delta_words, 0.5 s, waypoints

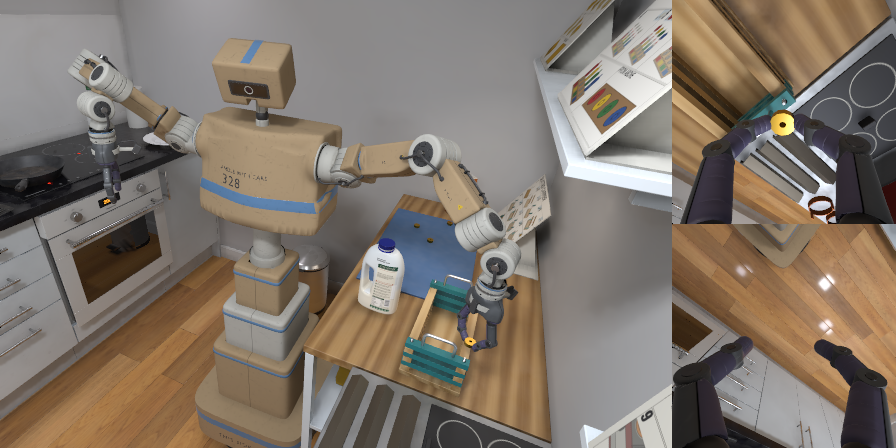R -582 505 980, 0 100 -1, 30 0 -95, 62, tips 0 -40 146, 0 39 147. L 362 659 640, -1 100 1, 45 1 -89, 17, tips 0 16 145, 0 -18 146. Base. Camera 837, 4 50 87, 100 -7 0

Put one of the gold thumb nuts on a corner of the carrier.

R near 1t500500500i500500500 L right 1 down 30 near 1 tipaway 1 close 15t500468482i500546469 B500500500
